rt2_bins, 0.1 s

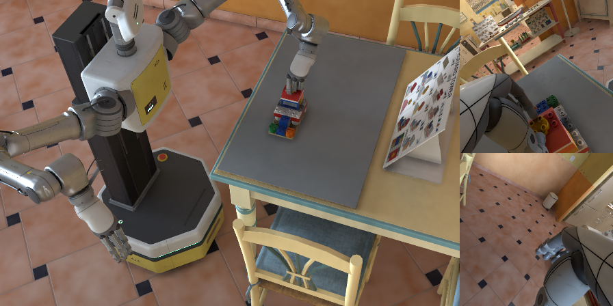R 372 -621 284, 0 0 -100, 90 -43 0, 104, tips 9 -10 133, 25 112 135, 7 113 135, -11 113 131. L 567 211 132, -9 -3 -100, -1 100 -3, 12, tips 16 -31 122, 18 -71 123, 7 -48 70, -11 -46 62. Base. Camera 1070 -1174 1608, -31 55 -78, 91 41 -7

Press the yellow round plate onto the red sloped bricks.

0 128 128 128 128 128 128 0 128 128 128 128 128 128 128 128 128 128 128 128 128 128 128 128 128 128 219 128 129 129 128 128 128 128 128 128 128 128 128 128 128 128
